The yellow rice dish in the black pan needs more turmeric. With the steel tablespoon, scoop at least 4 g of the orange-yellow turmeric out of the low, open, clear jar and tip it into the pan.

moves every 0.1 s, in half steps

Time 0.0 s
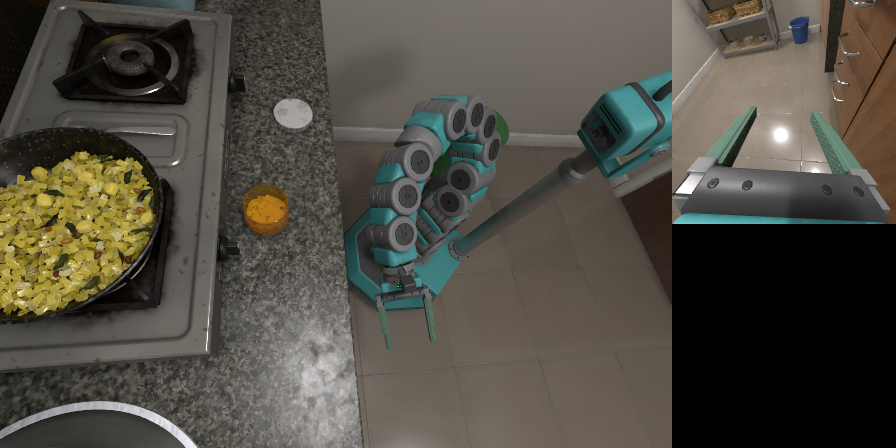C564 R568674264527550417405530487080e577625374

hold
R500494500
R500482500e500484500
R497466501e500468500
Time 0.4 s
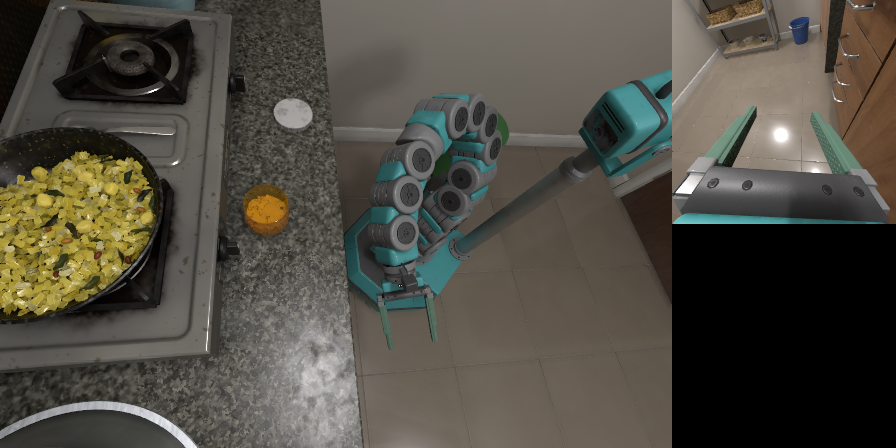C564 R568671264527550417405530487080e577624374

R497454501e502458501
R500452500e503456499
R500454500e503458499
R498462499e500462500
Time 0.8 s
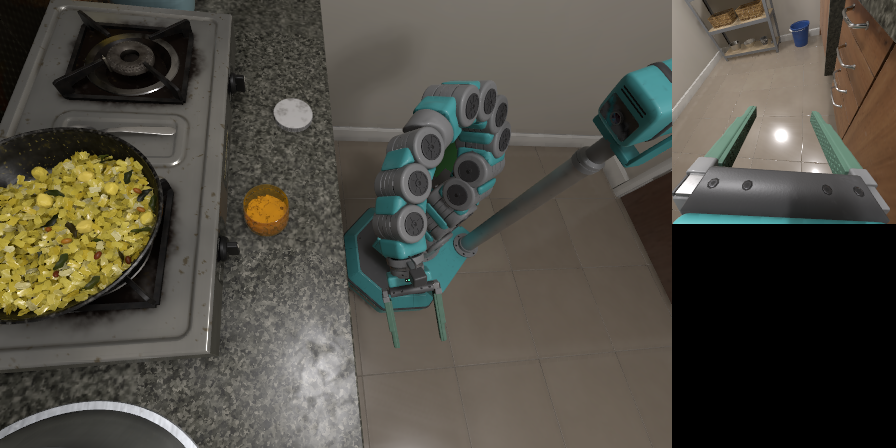C564 R568661264527550417405530487080e578614374

R498464499e497462501
R499458502e499458502
R499456502e500458500
R500462500e498462499
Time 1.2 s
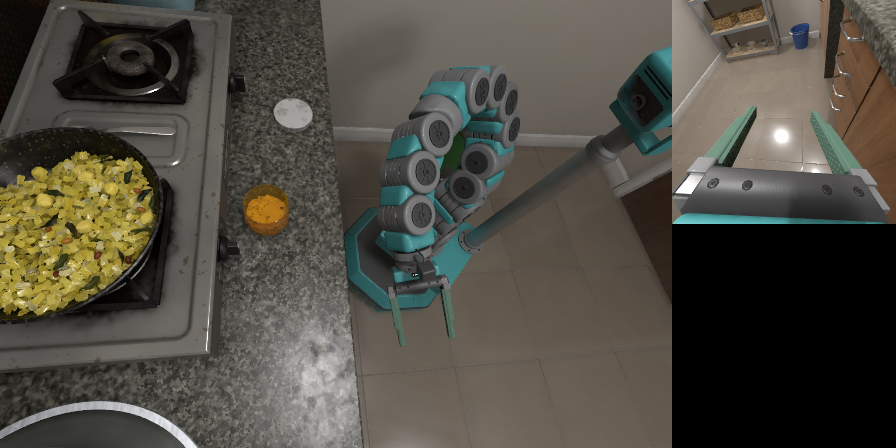C564 R568652264527550417405530487080e578605374

R500476500e496468500
hold
hold
R500498500
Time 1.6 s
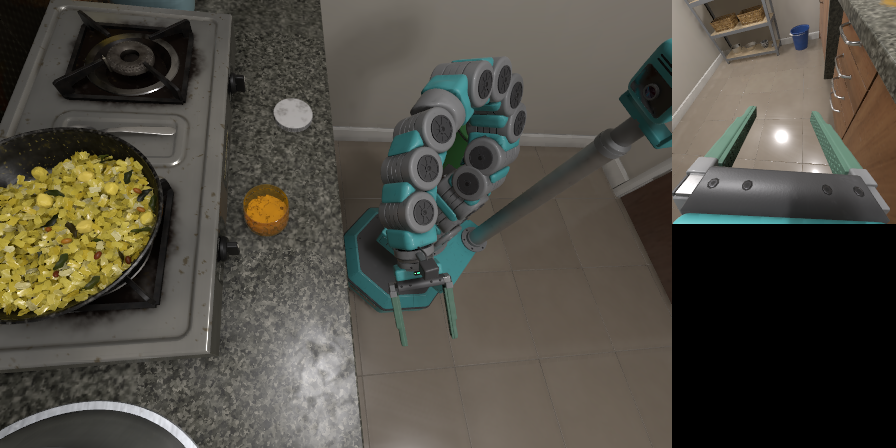C564 R567650264527550417405530487080e577601374

hold
hold
R495494502500502500497
R487488505502506501494
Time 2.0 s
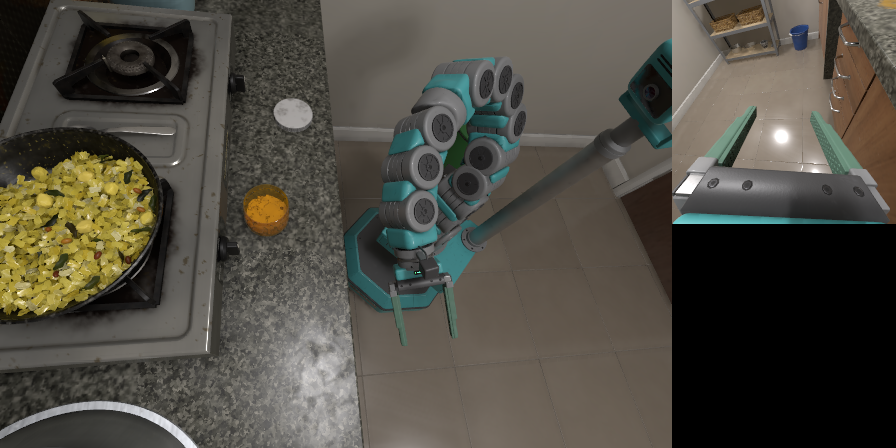C564 R567649264526550417405530489080e577601374

R475478509502510501500
R462470513504512502496
R449460518506518502500
R441452523506522500497
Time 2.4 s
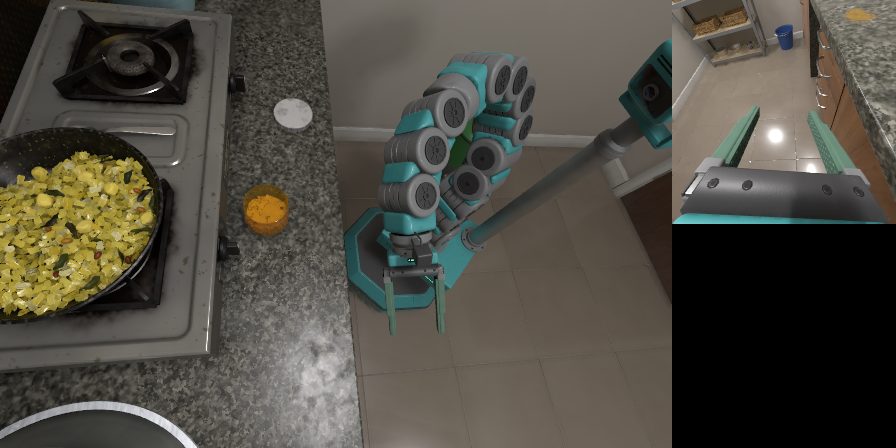C564 R558642267516553417404529501068e582596374

R430440528506526500500
R419434529507530503497
R416432531509532504500
R414430532507532503497
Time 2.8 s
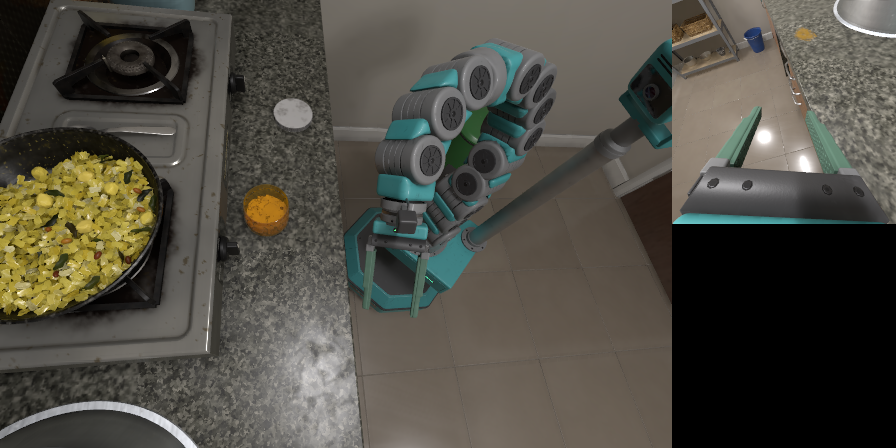C564 R540627274496559419406526524062e590587370

R413432533507532503500
R414440536508532501497
R412444542507534503500
R413452549507532503500
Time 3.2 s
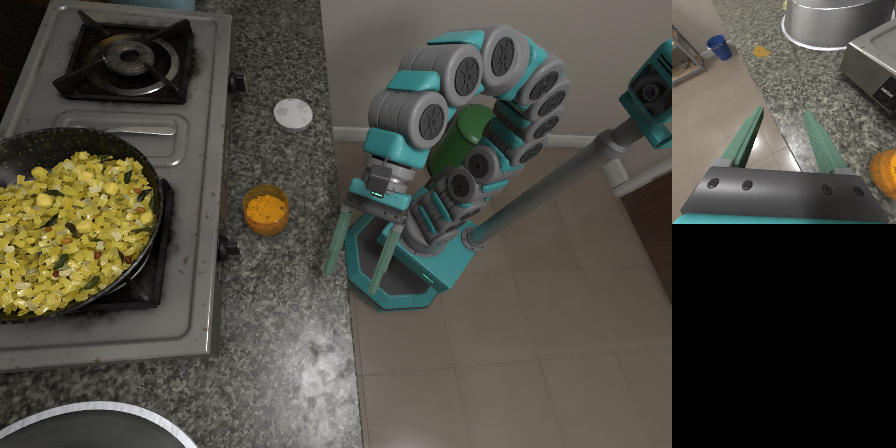C564 R521614283476563426415522547059e591581363

R413464555507530503500
R410472562507530503495
R413484570507530503500
R413490575507530503497
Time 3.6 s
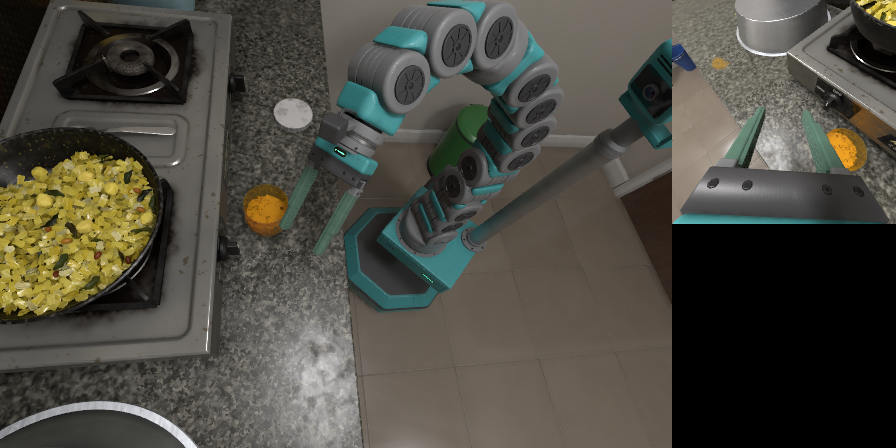C564 R502608297460567437427518566051e586578360

R412498578509530504500
R412498578509530504497
R413496581507530503500
R413500581507530503500
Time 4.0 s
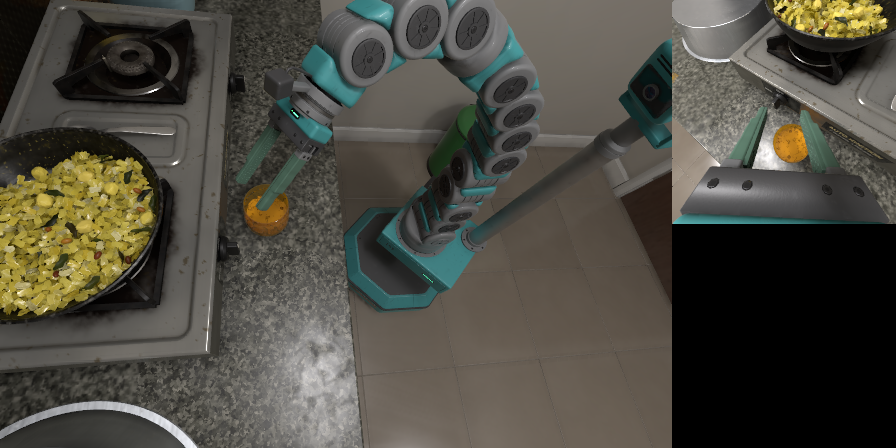C564 R483608314447570452443512581048e578579358

R413498581507530503500
R415496582509528504496
R415498580509528504500
R418500579507528505500
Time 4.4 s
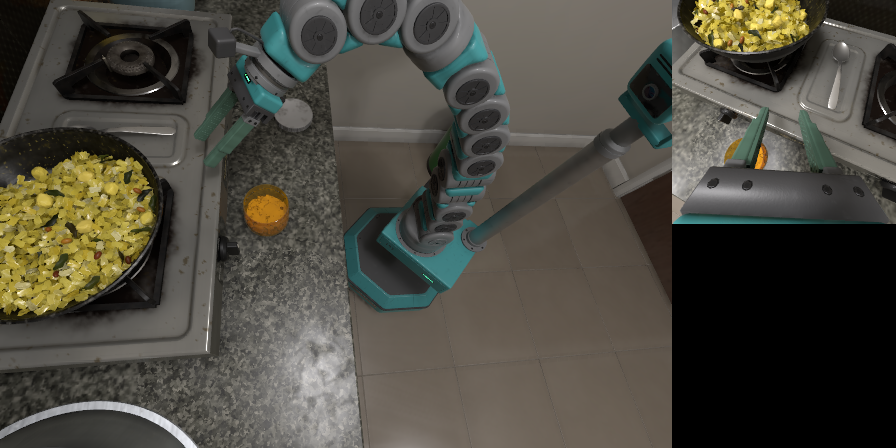C564 R464608332437571469462506592044e566580358

R427498572507526505500
R437498563507522503500
R452498549506518502500
R463498539503514503500
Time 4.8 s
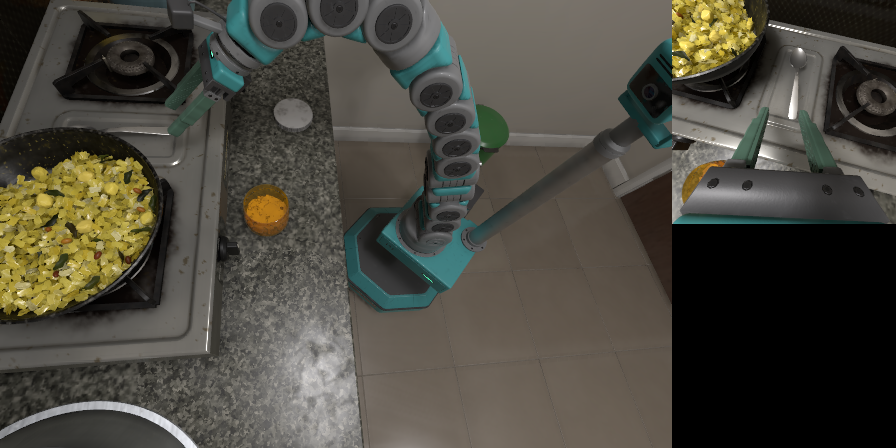C564 R451608344432571482476502597044e554584358

R474498526503510503500
R485494515501508503500
R494496508502504501500
hold
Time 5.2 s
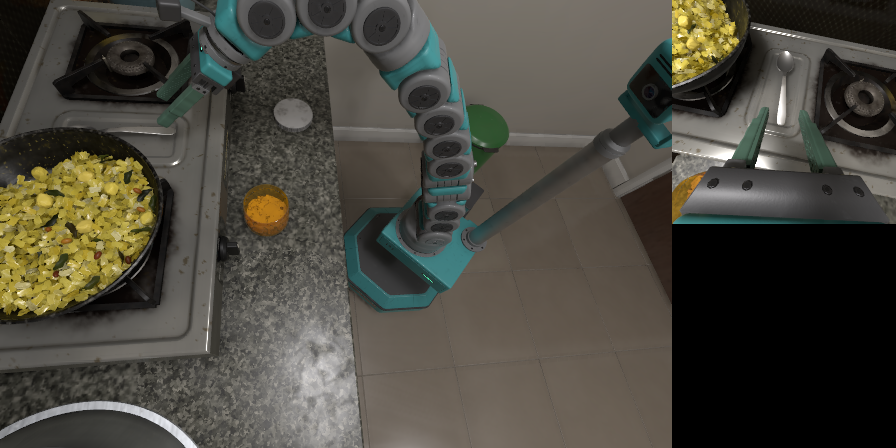C564 R448607348431571486480500598044e550585358

hold
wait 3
R503496499
hold
hold
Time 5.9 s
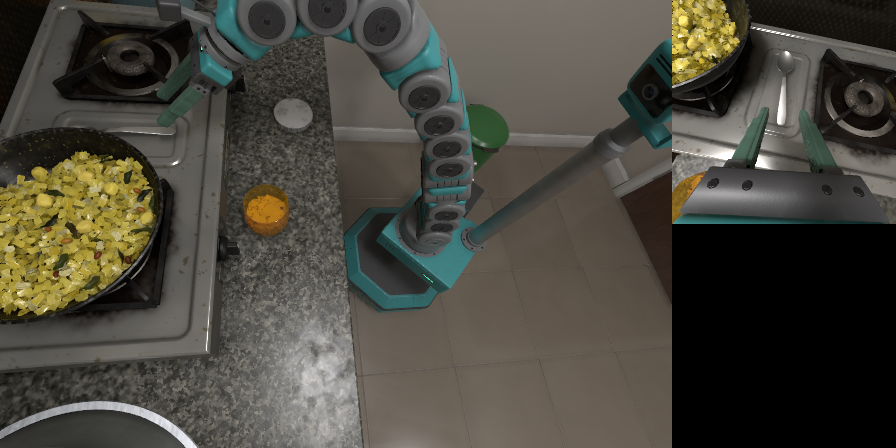C564 R448607347431571486480500598044e550585358

hold
R496502500
R488508497
R477520493
R469526492
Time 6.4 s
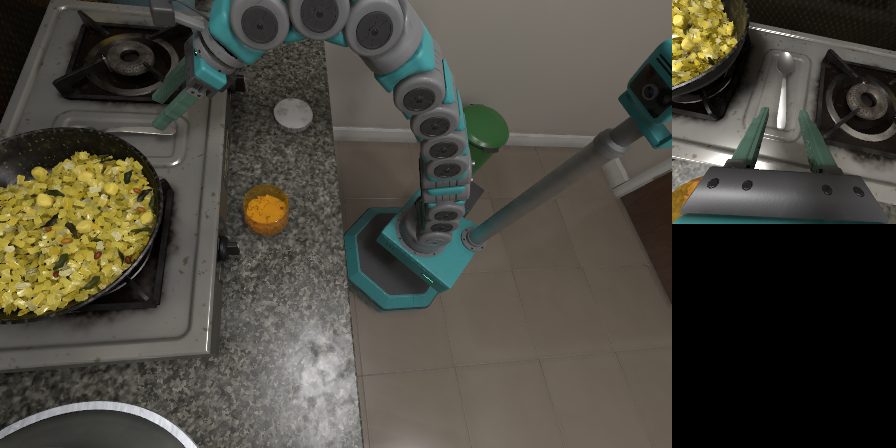C564 R445609347431571486480500598044e548587358

R466530493
R469530492
R479524494
R486518497499500502500
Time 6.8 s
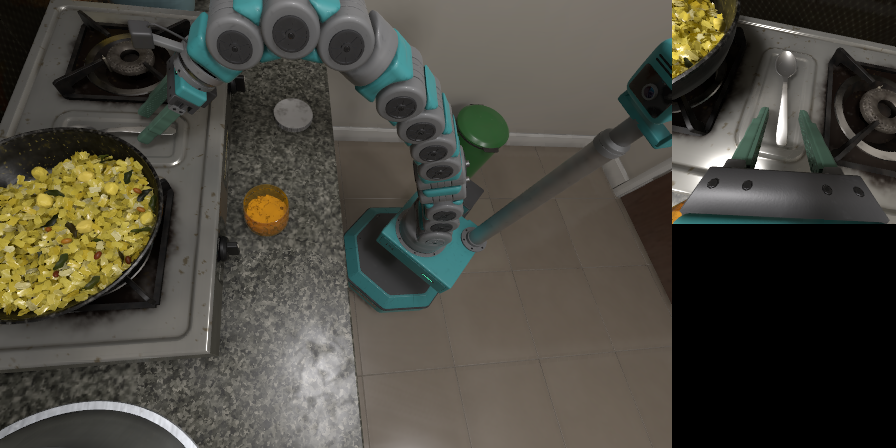C564 R438617345431571486480500598044e542590357

R493510497
R498506499
R502502501
hold
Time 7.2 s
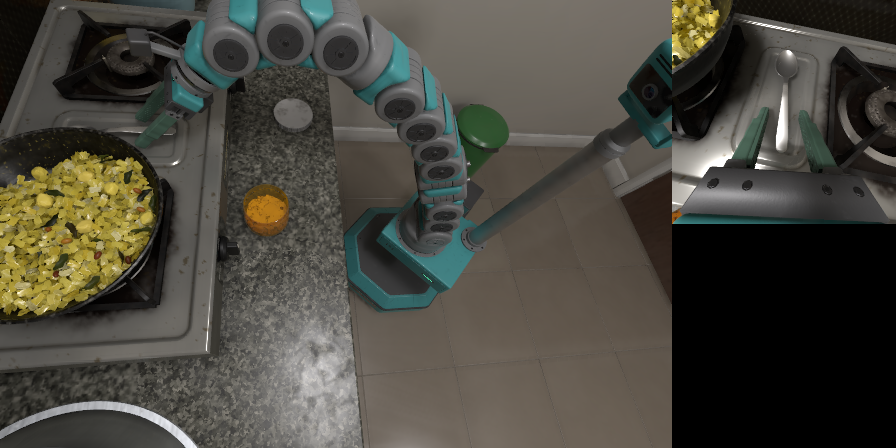C564 R436618345431571486480500598044e542590357

R502500501500500500493
hold
hold
hold
R502500501500500500493
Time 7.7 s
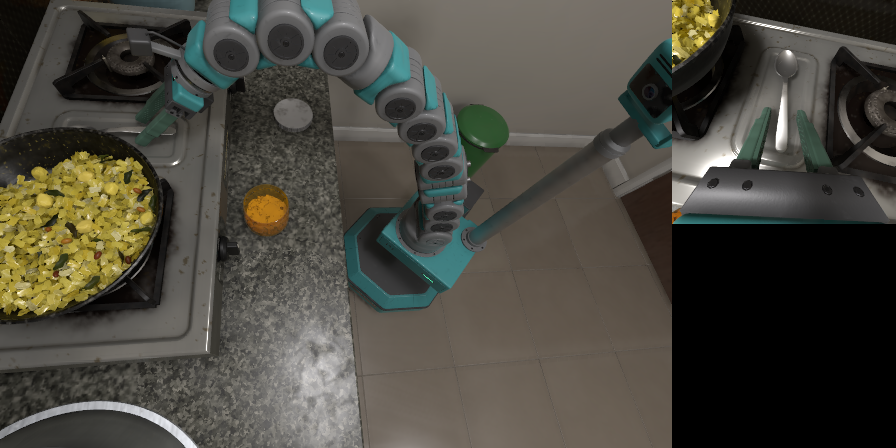C564 R436618345431571486480500598037e542590357

hold
R503500499500500500493
hold
R502500501500500500493
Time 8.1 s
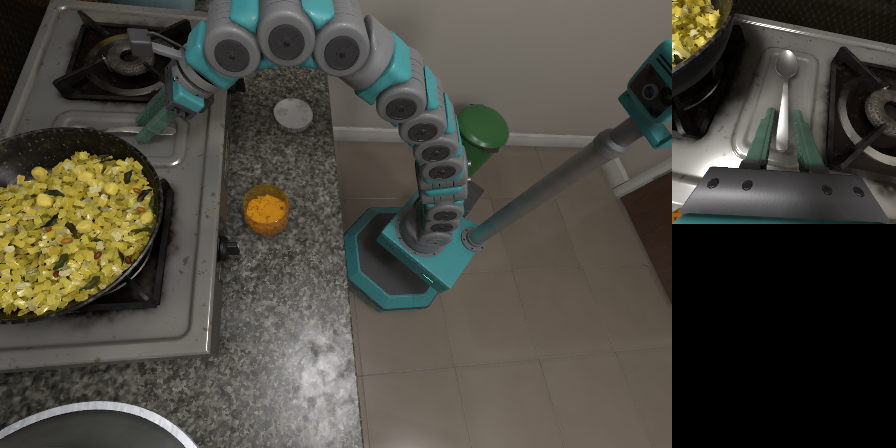C564 R436618345430570486480500598026e542590357

hold
R502500501501500498493
hold
R500500500500500500494
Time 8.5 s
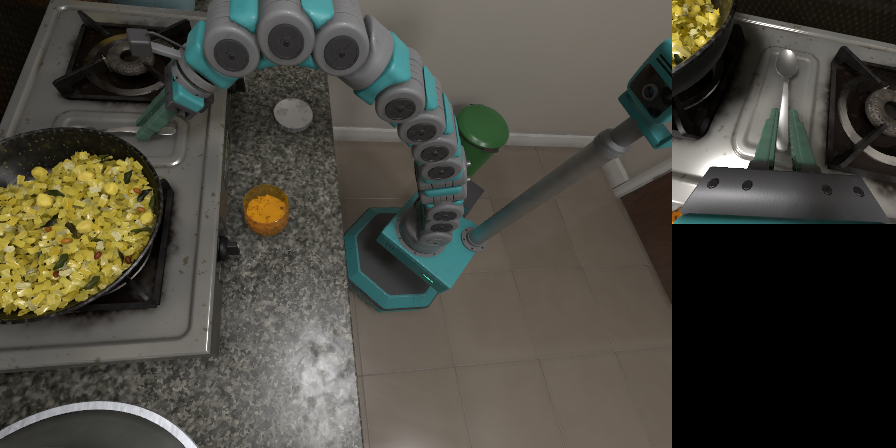C564 R437618345431571486480500598015e542590357

hold
R500500500500500500494
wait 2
R506494502
R510490502
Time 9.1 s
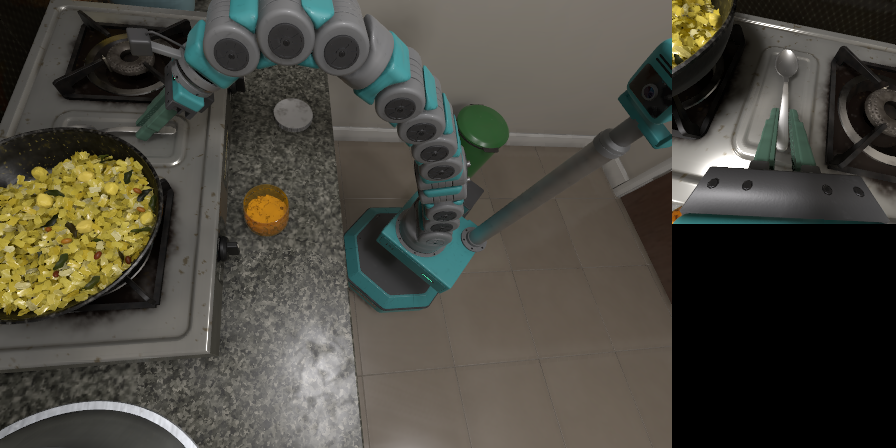C564 R437618345431571486480500598014e542590357

R520480504
R528472505502500501500
R537466504504496500500
R544466503509492499500
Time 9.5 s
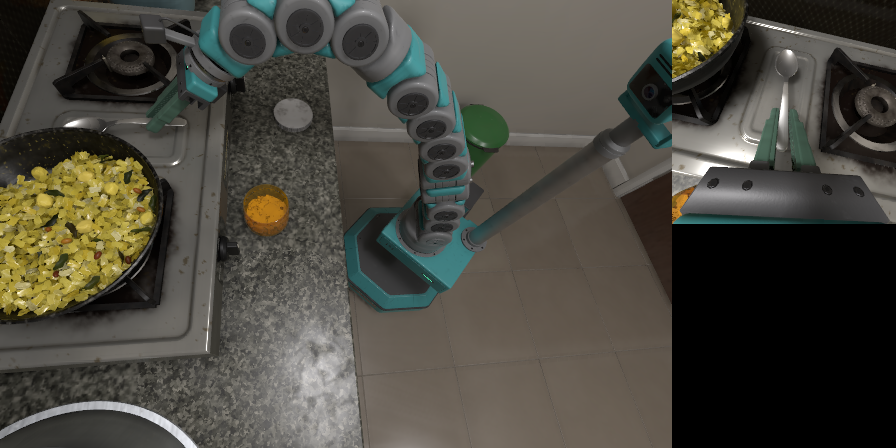C564 R443612346431571486478498598014e546588357

R550466505513488499500
R556470506517486496500
R559474505521482496500
R559476503526478495500
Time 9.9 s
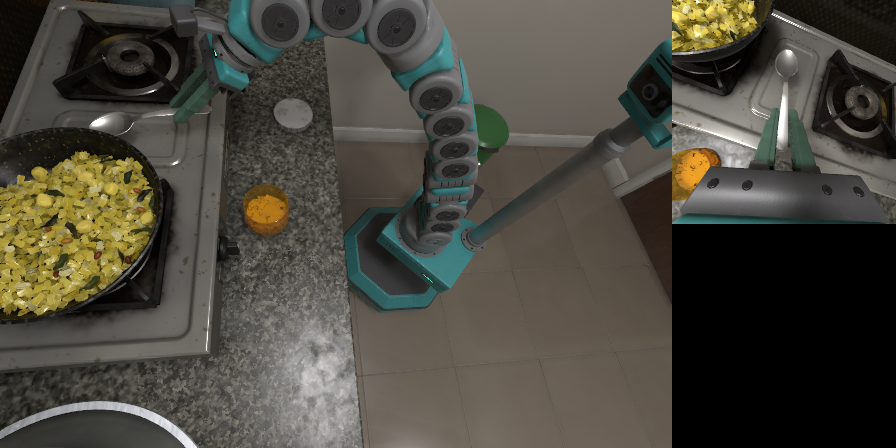C564 R455607347434574489466484593014e554584357

R561478503528476496500
R559480503529476497500
R559484503528476494500
R558484502528476494500
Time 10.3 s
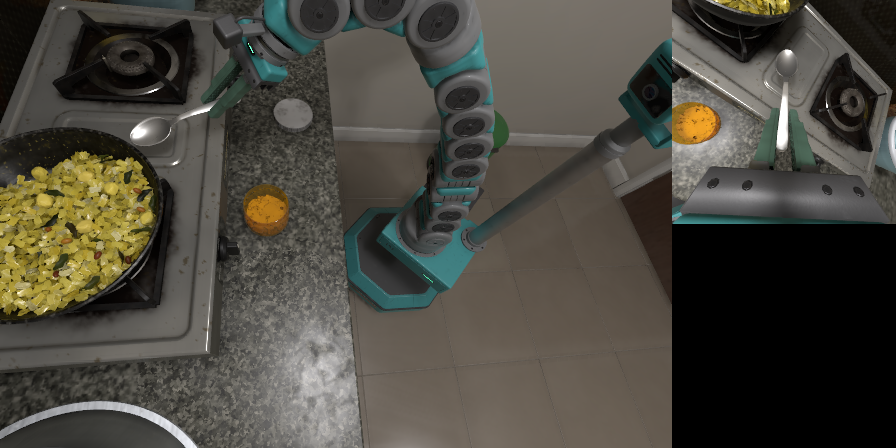C564 R468603347438578493449467580014e562580355

R558482502528476496500
R559482503528478494500
R559482503528478494500
R556482501528476494500
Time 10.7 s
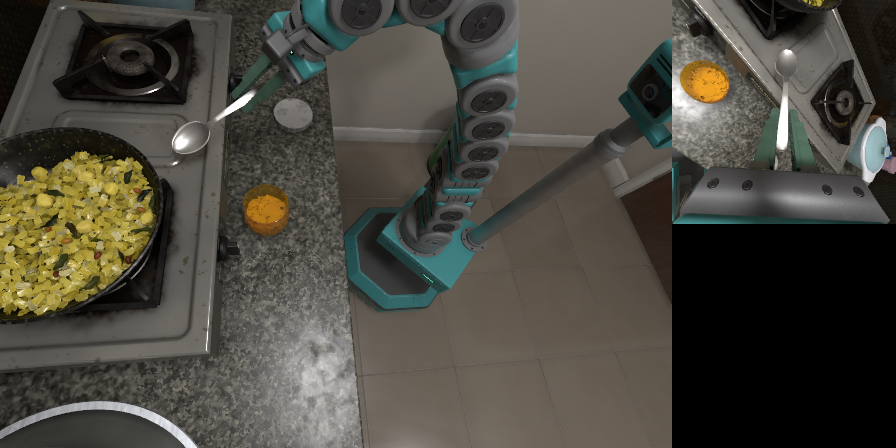C564 R481599348441581500436453560014e570577352

R554488500528476494500
R551492497528476496500
R545496490528476496500
R541502484529476497500
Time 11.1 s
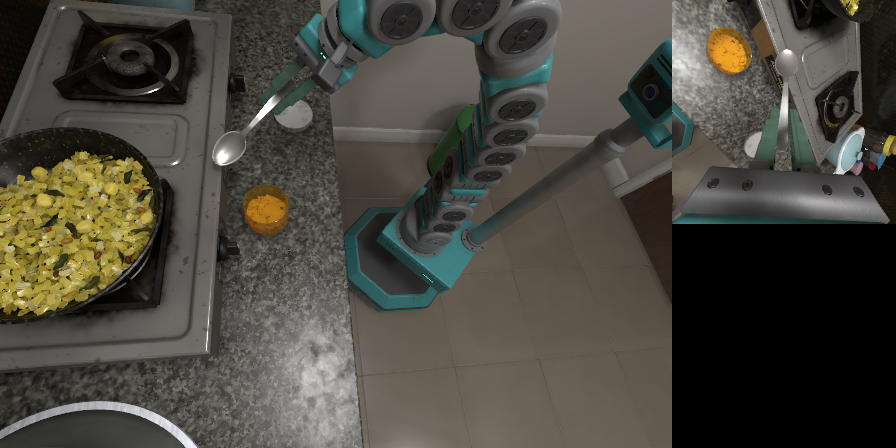C564 R492598346443582507425444536014e579575348

R534510479529476497500
R530516475528478496500
R525518476526480495500
R521518474524480495500
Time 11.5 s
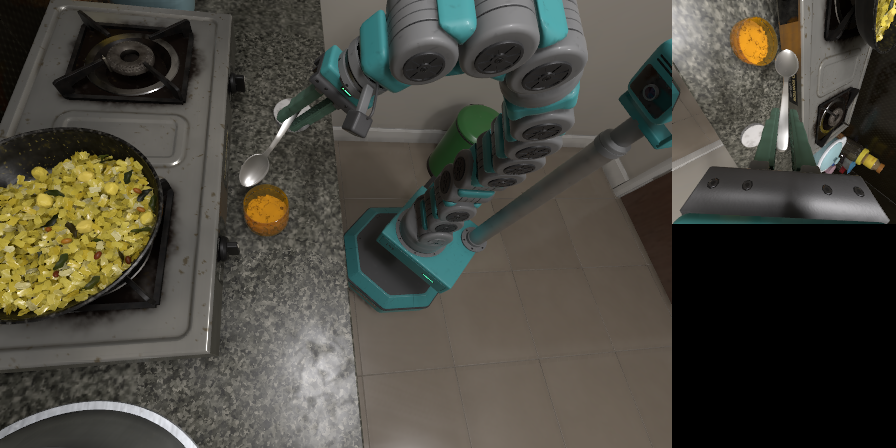C564 R498601341443581515420441511014e588575340

R517516479519484495500
R512512486514488497500
R508506490509490499500
R505502493504494500500
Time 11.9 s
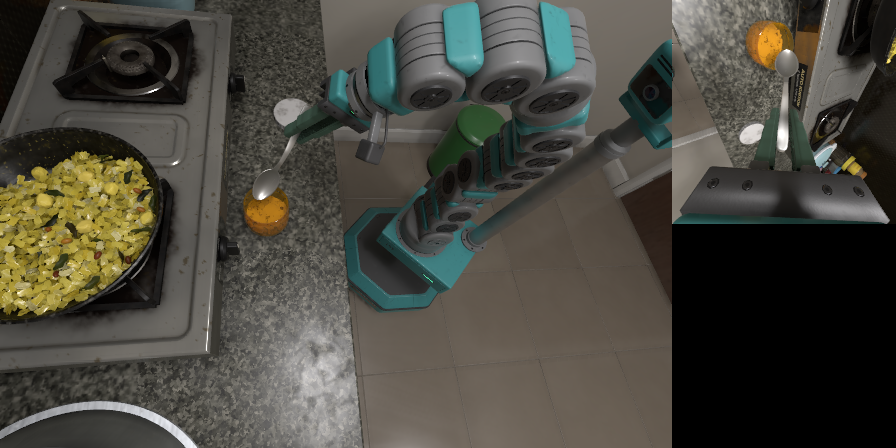C564 R500604338443580517418442497014e592576336

hold
R500500500
R501500503500500500500
hold
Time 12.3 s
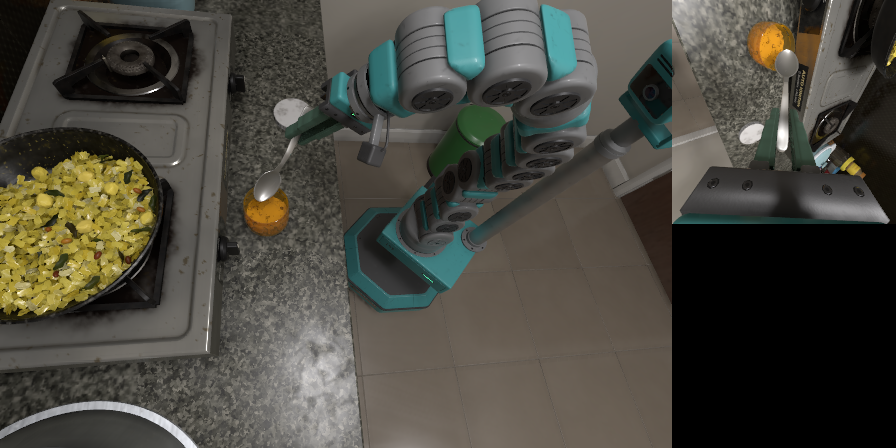C564 R501604337443580518418443497014e592577335

R499500502
R497504501
R496512500503500499500
R493522501503502497500
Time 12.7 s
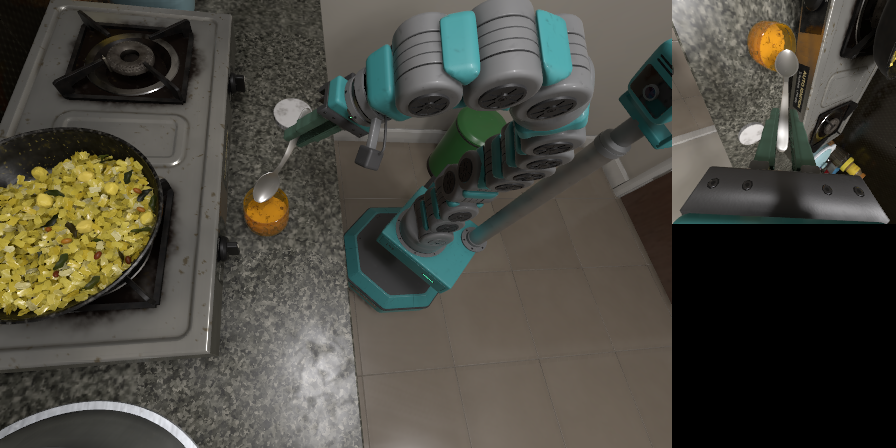C564 R500606337443580519418443496014e592577335

R491530501503502497500
R490534498503502497500
R492530494503502497500
R492524494503502497500
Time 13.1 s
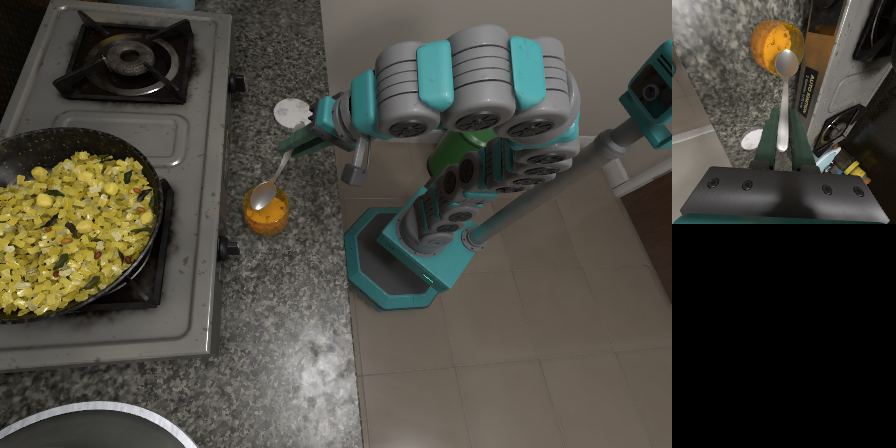C564 R498613336446581522416445496014e591579332

R493518495
R496510498
R497506501
R497506501
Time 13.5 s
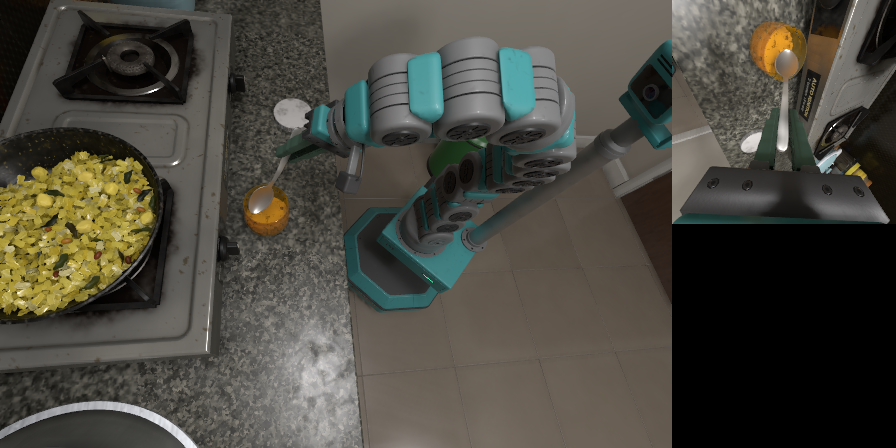C564 R497615336446581523416445496014e590580331

R498506499
R500504500
R500504500501498498500
hold
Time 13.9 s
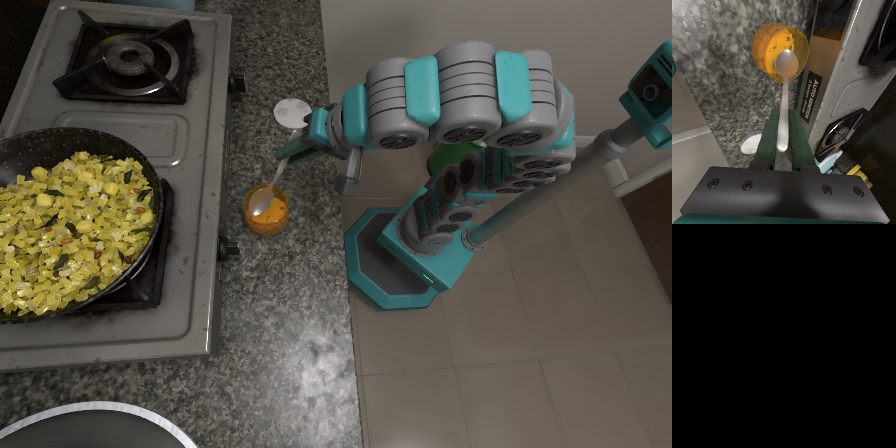C564 R497617335447581523416446495014e590580330

R499502502
hold
hold
hold
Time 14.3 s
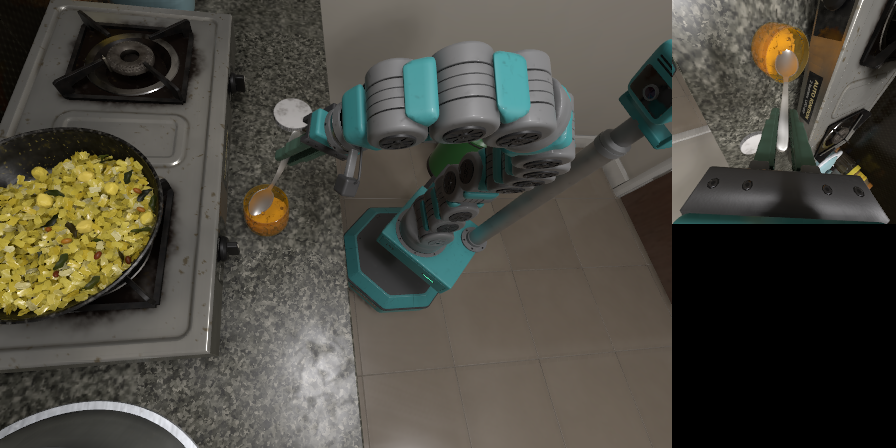C564 R497617335447582522416446495014e590580330

hold
hold
R498500504
hold
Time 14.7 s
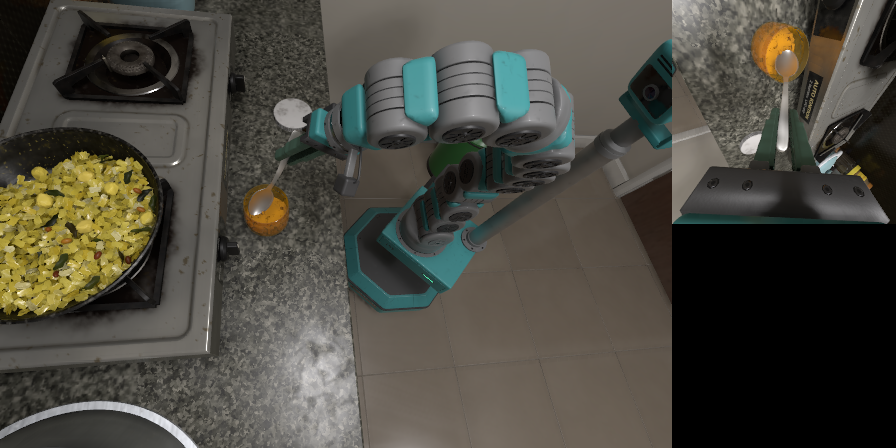C564 R497617336447582522416446495014e590580330

hold
hold
hold
hold
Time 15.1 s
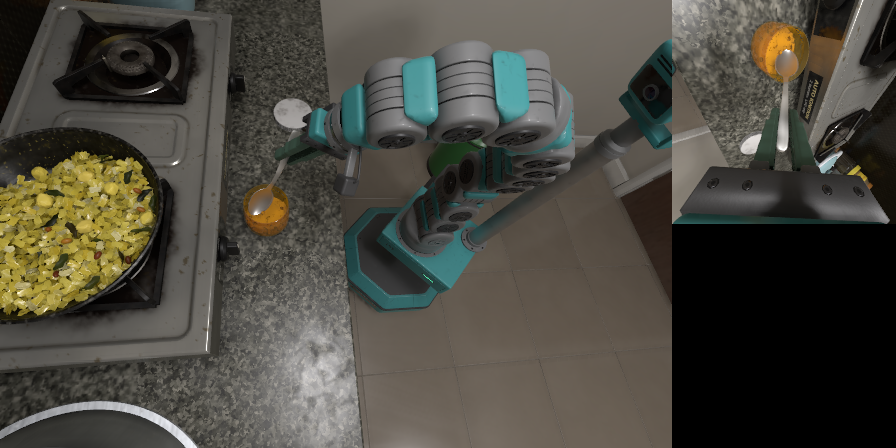C564 R497617336447582522416446495014e590580330

hold
hold
hold
hold
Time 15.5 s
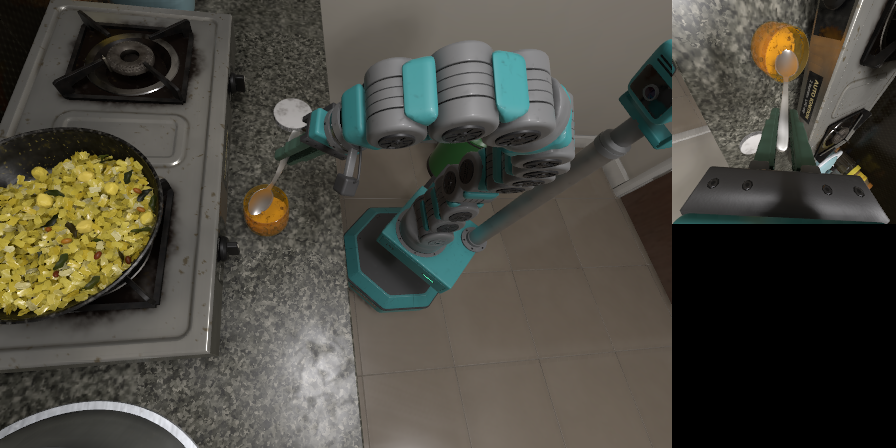C564 R497617336447582522416446495014e590580330

hold
hold
hold
hold
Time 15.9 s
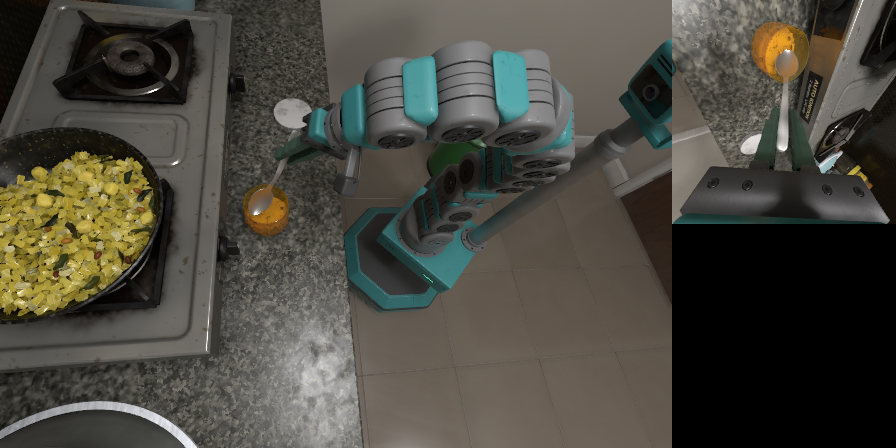C564 R497617336447582522416446495014e590580330

hold
hold
hold
hold
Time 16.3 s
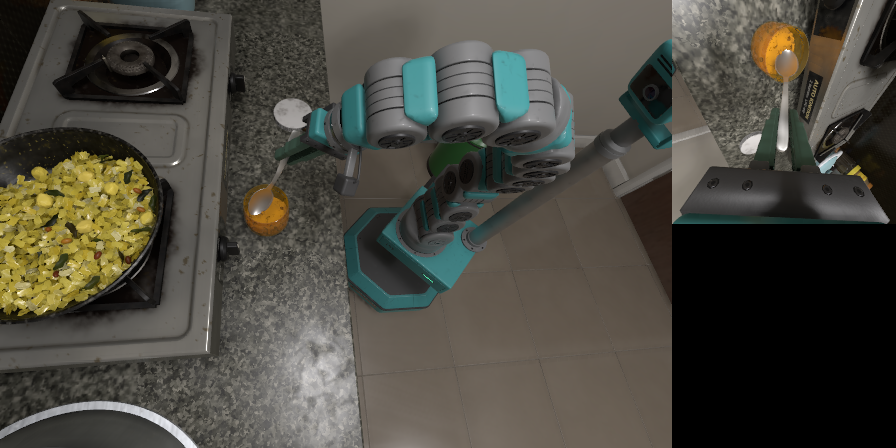C564 R497617336447582522416446495014e590580330

hold
hold
hold
hold
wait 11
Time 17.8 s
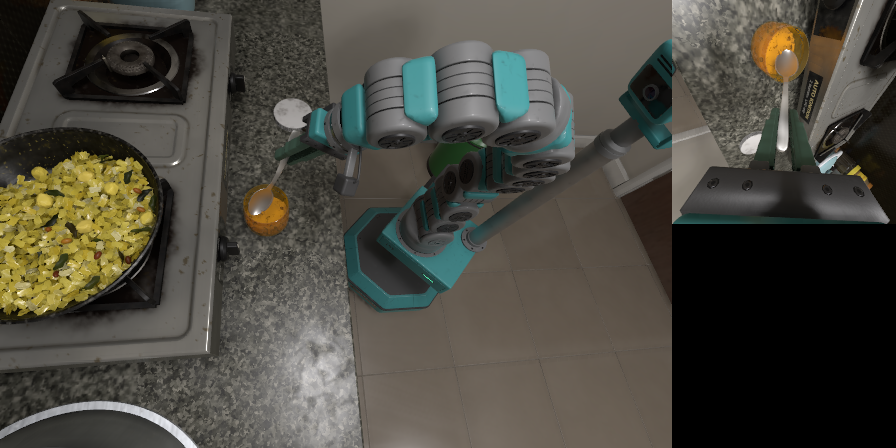C564 R497617336447582522416446495014e590580330

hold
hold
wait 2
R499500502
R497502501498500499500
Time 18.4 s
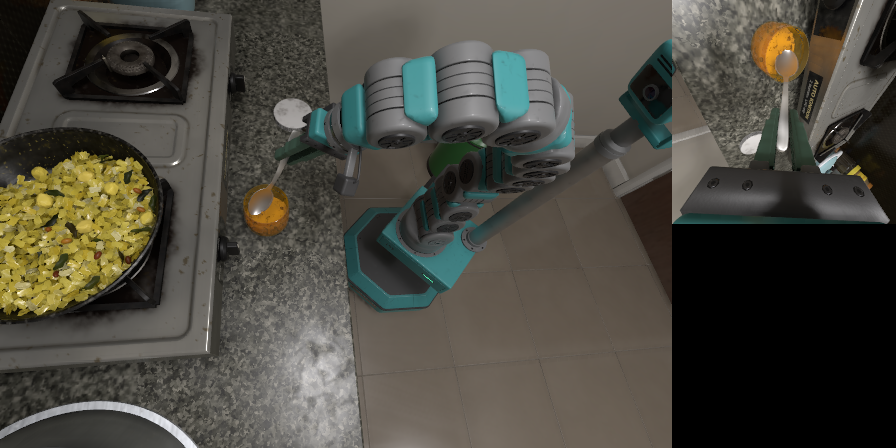C564 R497617336447582522416446495014e590580330

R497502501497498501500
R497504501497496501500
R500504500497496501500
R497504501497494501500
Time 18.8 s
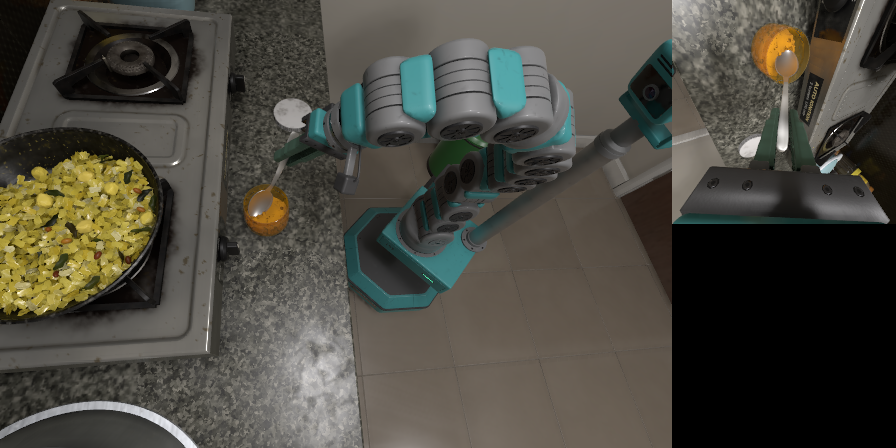C564 R496618335446582520416446495012e590580332

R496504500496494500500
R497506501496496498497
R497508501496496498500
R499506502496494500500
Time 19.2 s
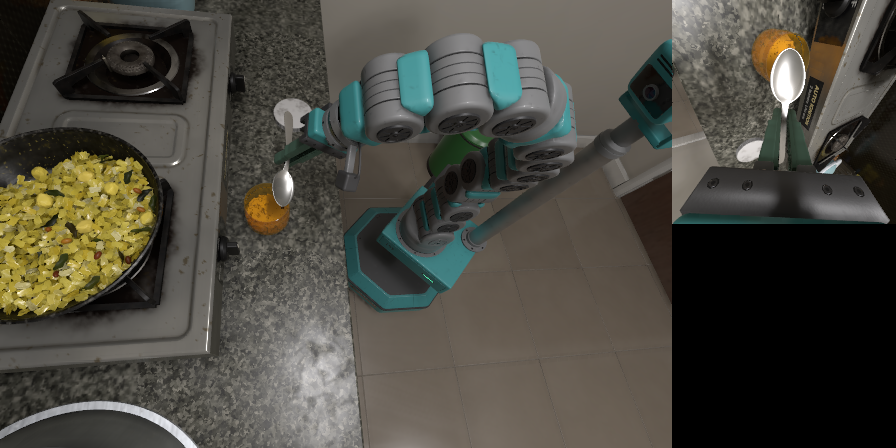C564 R496619335445582515416446493008e591580334

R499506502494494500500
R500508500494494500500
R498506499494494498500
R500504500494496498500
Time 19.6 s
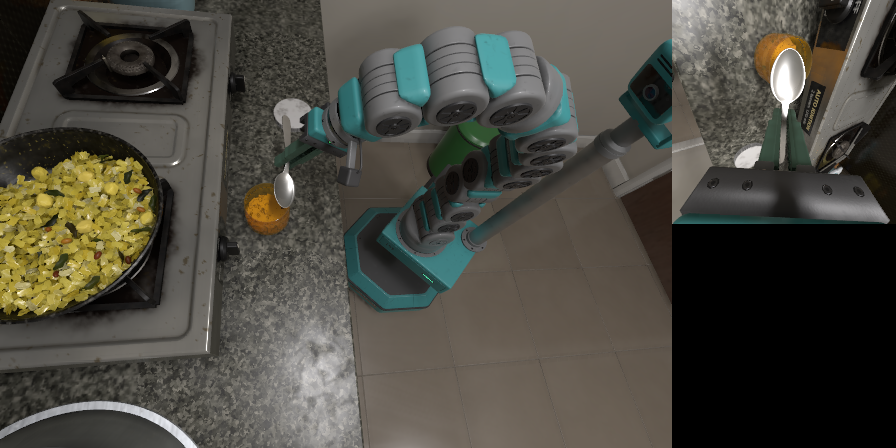C564 R496621335446583509416446491008e591579338

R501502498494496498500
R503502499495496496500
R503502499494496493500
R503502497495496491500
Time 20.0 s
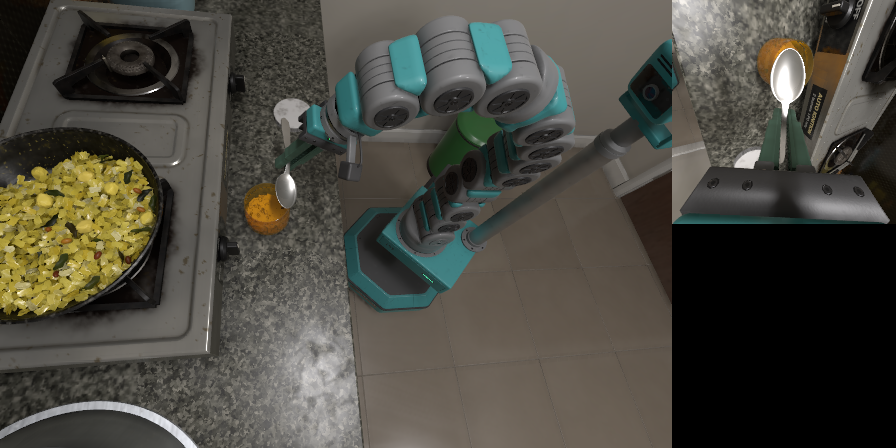C564 R496622335448585504415448491008e590578341

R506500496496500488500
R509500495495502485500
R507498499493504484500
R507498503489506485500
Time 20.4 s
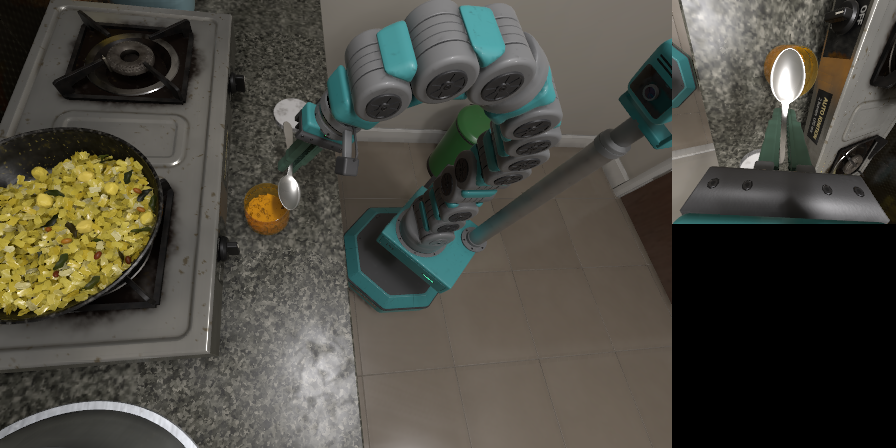C564 R498621334457590501410457493008e584577343

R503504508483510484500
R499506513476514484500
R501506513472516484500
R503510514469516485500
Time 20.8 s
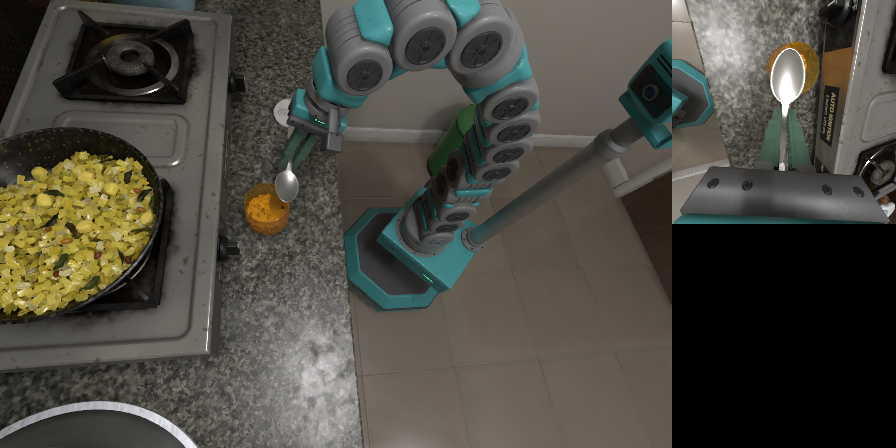C564 R498623336468594489405468508008e576577351

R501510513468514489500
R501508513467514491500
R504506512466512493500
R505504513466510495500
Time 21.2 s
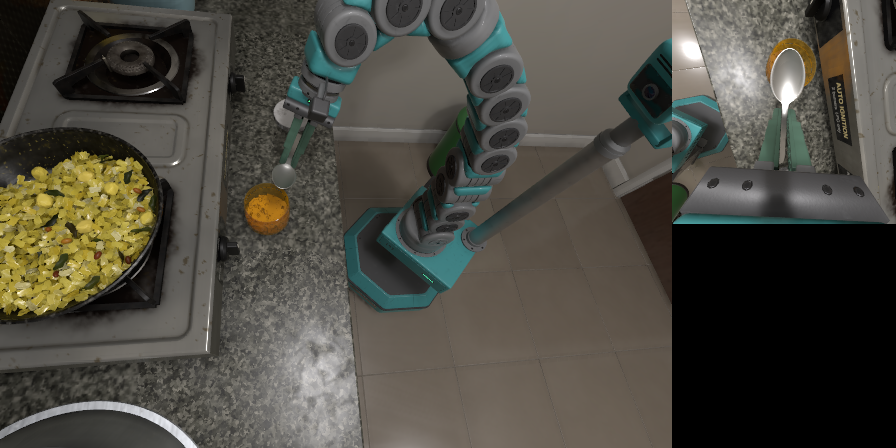C564 R498625339473591469405480525008e575579365

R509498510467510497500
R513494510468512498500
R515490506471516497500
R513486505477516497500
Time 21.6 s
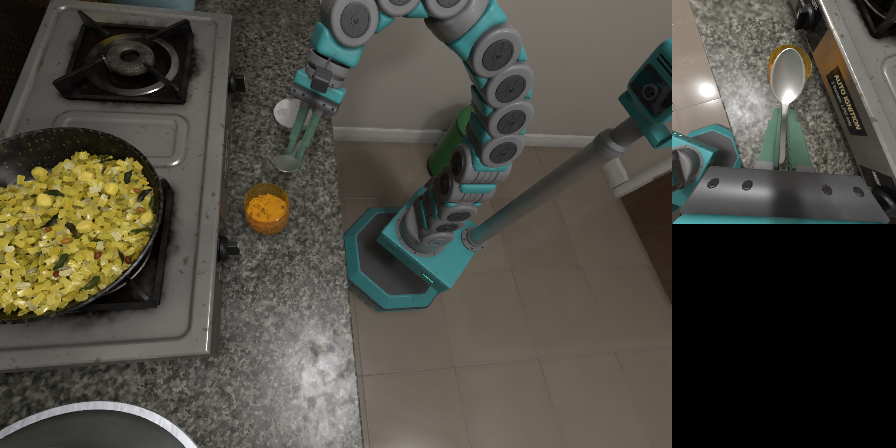C564 R501624341471582450408490538008e579581377

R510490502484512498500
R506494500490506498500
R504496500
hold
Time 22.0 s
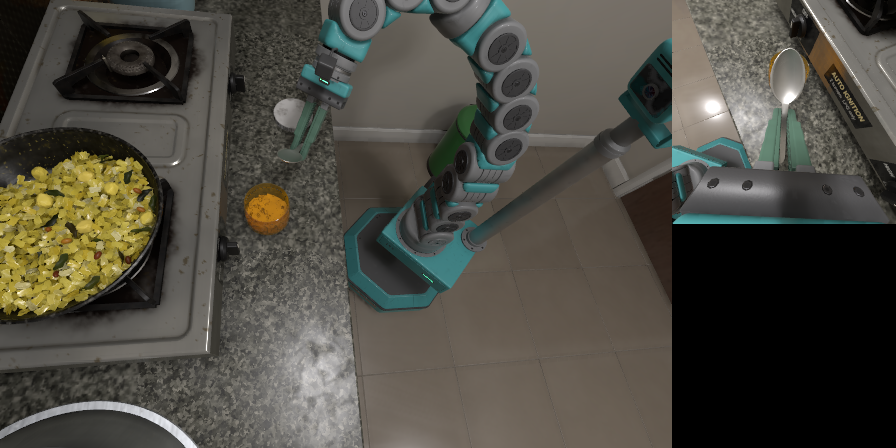C564 R502623341469578445410495543008e582582381

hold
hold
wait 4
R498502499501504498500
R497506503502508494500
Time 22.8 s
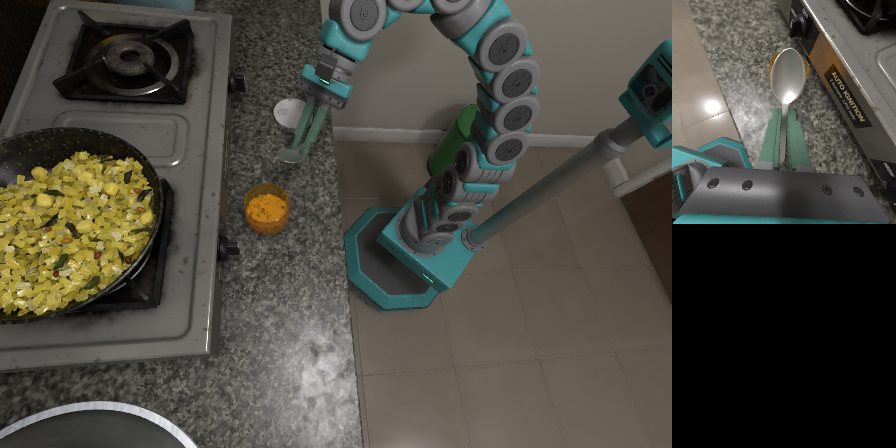C564 R502623341469578446411495544008e583582380

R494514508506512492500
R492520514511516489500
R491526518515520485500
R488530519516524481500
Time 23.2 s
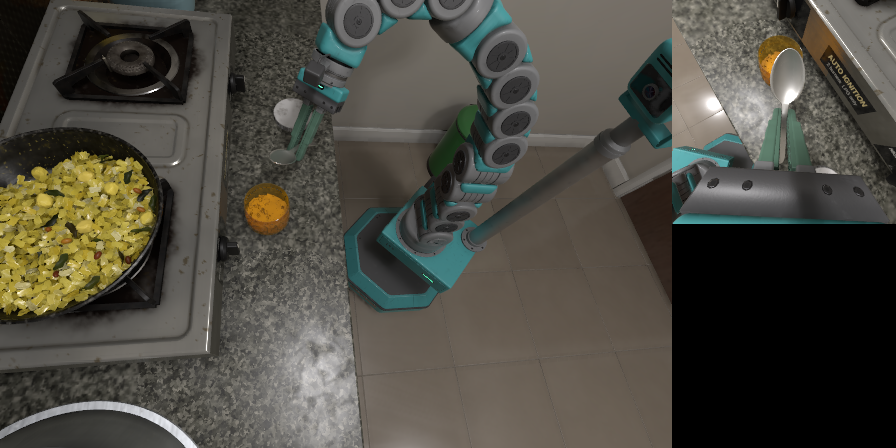C564 R501627344470584456416499555008e580580375

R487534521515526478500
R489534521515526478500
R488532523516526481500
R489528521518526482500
